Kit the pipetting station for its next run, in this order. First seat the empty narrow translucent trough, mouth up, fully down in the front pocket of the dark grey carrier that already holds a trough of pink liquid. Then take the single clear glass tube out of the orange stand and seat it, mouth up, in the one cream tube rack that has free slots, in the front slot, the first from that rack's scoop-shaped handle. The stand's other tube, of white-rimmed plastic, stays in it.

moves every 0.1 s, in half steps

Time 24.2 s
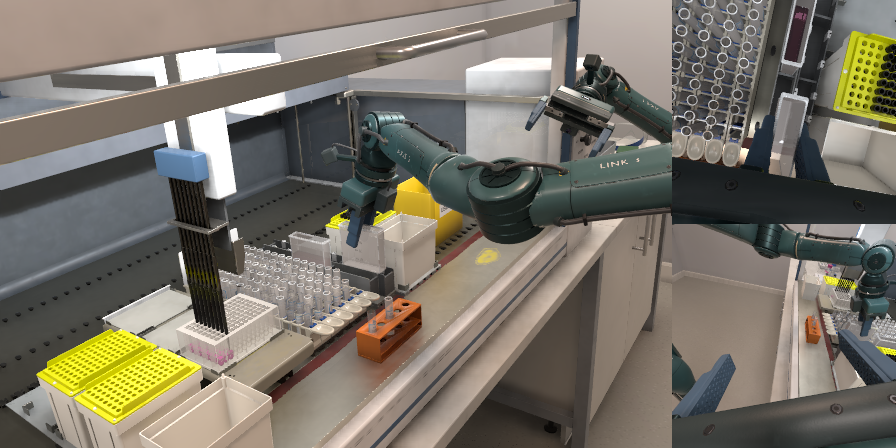C521 R595571517442530424420461546110e689594548 L500605504474594521562500578021e546562425

L491502507500500502497
hold
hold
hold
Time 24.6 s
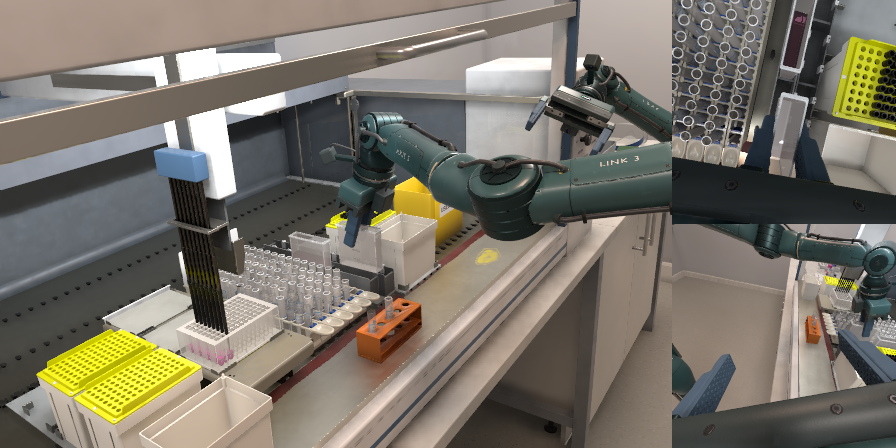C521 R595571517442530424420461546110e689594548 L500606505473594521562500579021e547562426

L486500505500502500497
L475502512500502500497
L477508514500500500497
L485514510500500500497
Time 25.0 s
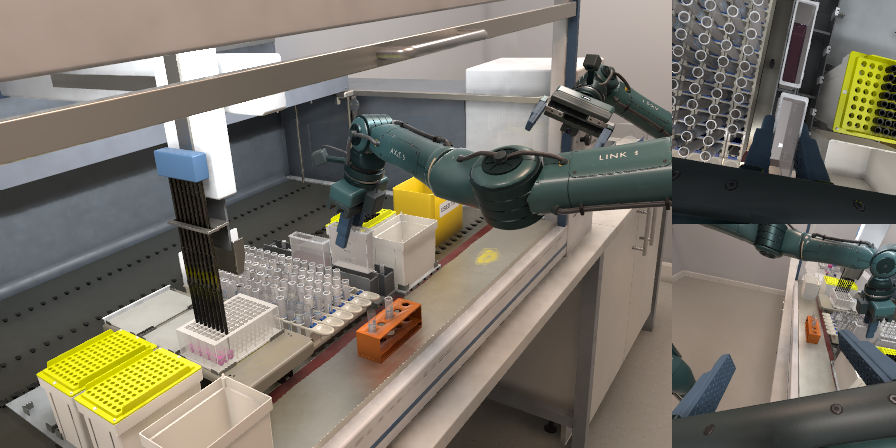C521 R595571517442530424420461546110e689594548 L496607507473594521562500578021e549560431

L492518503500500500497
L498520500502500500497
L500528500500500500497
L500532500500500500497
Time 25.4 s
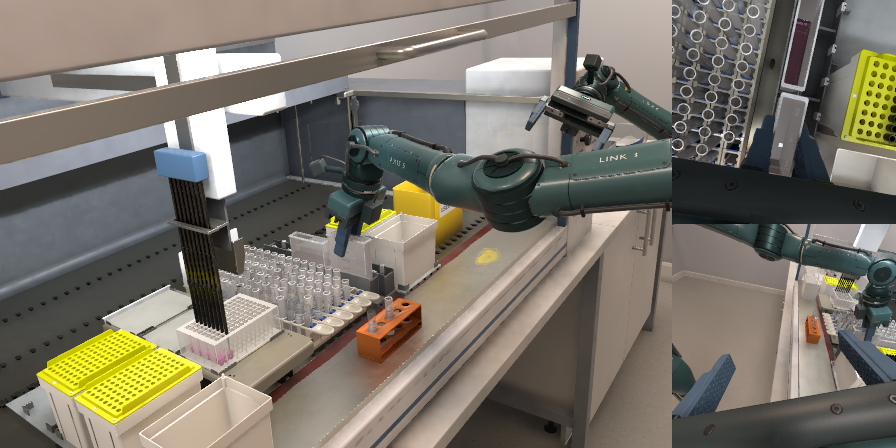C521 R595571517442530424420461546110e689594548 L495612507473594521563500578021e550562432

L500530500500500500497
L500524500500500500497
L500514500
hold
